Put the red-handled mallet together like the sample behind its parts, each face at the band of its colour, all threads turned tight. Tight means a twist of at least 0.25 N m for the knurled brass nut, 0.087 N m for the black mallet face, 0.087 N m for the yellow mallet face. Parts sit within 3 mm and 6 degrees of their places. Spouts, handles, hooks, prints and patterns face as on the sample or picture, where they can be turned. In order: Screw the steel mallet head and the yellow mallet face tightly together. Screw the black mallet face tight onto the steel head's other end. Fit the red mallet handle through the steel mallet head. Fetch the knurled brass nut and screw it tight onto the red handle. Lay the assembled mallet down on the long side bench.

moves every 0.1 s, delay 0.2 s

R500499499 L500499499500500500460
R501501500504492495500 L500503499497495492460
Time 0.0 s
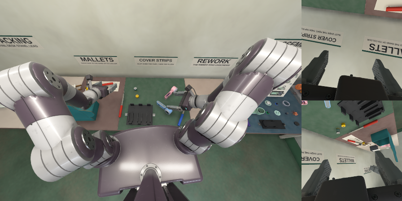C561 R531648330433563539451502413094e562544296 L430644358519554582402504520094e433550286

R503504502511479487500 L501509499491486479460
R505507504517468481500 L502514499487478468483
R507509505520462478500 L503516499484473462500
R508510506521458477500 L503517498483471460500
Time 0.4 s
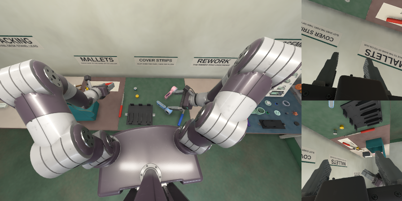C561 R532650331435570530479522405094e560544297 L431648358519558579405532499047e432550289

R509510508520457477500 L504517498482469461500
R509510509520456479500 L504518497482467462500
R509511510519455480500 L504518497482466463500
R509511511518454481500 L504517497482465464500
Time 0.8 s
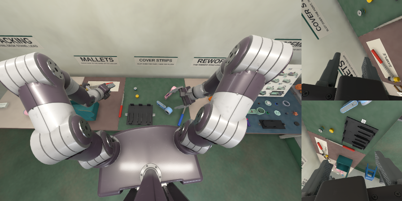C561 R536655335447584514549544425094e555544299 L433656357520567572449570449047e430551296

R508510512517454482500 L504517497482464465500
R507510512517454483500 L504517496482462466500
R506510513516453483500 L504517495481461467500
R505509513515452484500 L504517495481461469500
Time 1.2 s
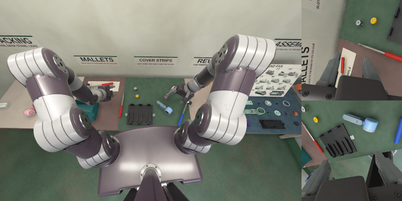C561 R539659340465594506593535489094e551546303 L434664356521575563522559423047e429553303

R503509513514451485500 L504518496482460471500
R502509513513451485500 L504517496482458472500
R500509513512452485500 L504517496482457474500
R497508512513460486500 L504516495484459477500
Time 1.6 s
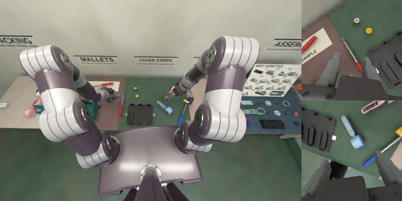C561 R541664347484598508578508562094e546548306 L436672354520582553582515446047e429556310

R494509511515473487500 L503513495487464481500
R490509510517482489500e485499513 L503511496488468484500e501503504
R488519502517481488500 L503513496487464483500
R489533492516477486500 L503516496486458482500
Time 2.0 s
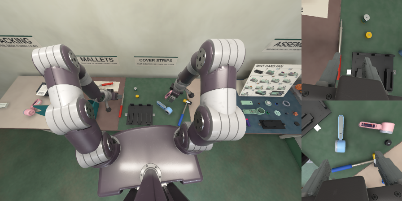C561 R538668352497597524541479589094e541550309 L437679353518587545598481498047e431560314

R489538486511471490500 L503516495486457483500
R492535484503466494500 L503513495488461485500
R497524487499474497500 L502508497492474490500
R500510493499489499500 L502502499497489496500
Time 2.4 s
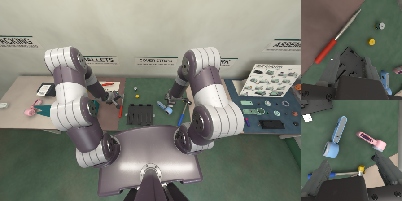C561 R533684349498592538496462592094e536563314 L439686351515592537573465559047e433564319

hold
L500499498
hold
hold
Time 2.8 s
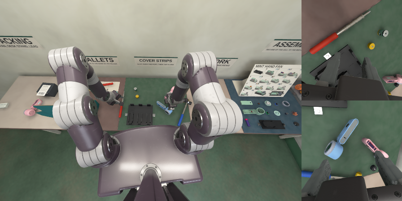C561 R533687347495593537486463592094e537565315 L439687351514592536565464567047e433565320

hold
R501499499 L500498499
hold
hold
hold
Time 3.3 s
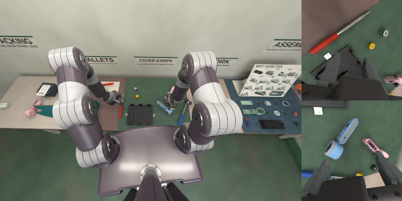C562 R533686347496593537486463592094e537565315 L439686351514592536565464567047e433564320

B500496493
B501488477
B502480461
B502476454
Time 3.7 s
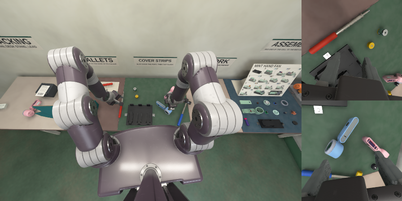C561 R534686347496593537486463592094e539565315 L440687351515592536565463566047e435564320

B502477458
B502485473
hold
R494497497500500499500
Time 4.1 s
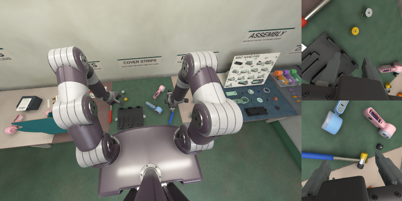C562 R532687346495593537487463592094e534565314 L437686351514592536566465567047e430564319

hold
hold
hold
hold
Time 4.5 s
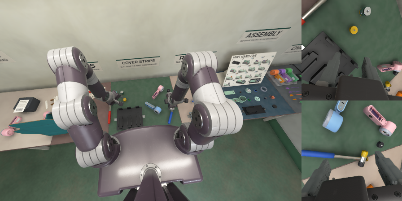C561 R534686347496593537486463592094e539564315 L439686351515592536565464567047e435564320

hold
R499499499
hold
hold
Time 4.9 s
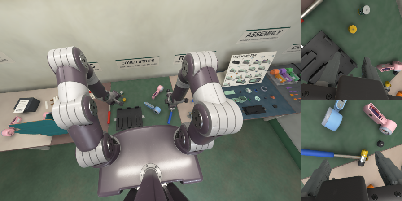C562 R533686347496593537486463592094e537564315 L439686351514592536565464567047e433564320

L498498506500485497500
L495497515500471495500
L490497526497468498500
L486499534492472502500
